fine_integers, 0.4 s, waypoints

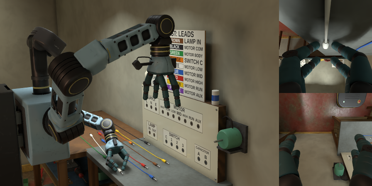R 319 -419 444, 0 0 -100, 0 100 0, 112, tips 19 -66 131, 19 66 131, -19 66 131, -19 -66 131. L 388 72 27, -9 -76 -64, 99 -12 0, 22, tips 18 19 131, 19 -19 131, -19 -19 131, -19 19 131. Base. Camera -242 -1355 691, 45 87 -20, 88 -47 -3
31933,-41920,44356,1,-31401,-21,11170,1858,-6585,13116,1857,6572,13121,-1857,6572,13120,-1857,-6570,13121,38838,7242,2711,18172,16119,-8474,2168,1826,1915,13115,1857,-1873,13063,-1857,-1883,13074,-1857,1869,13083,0,0,0

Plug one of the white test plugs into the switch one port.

32034,-41936,44333,6,-31398,-11,11170,1858,-6583,13116,1857,6567,13122,-1857,6567,13123,-1857,-6567,13122,38844,7186,2541,18146,16078,-8488,1813,1837,1654,13017,1857,-1530,13006,-1857,-1583,12974,-1857,1519,12983,-14,20,1
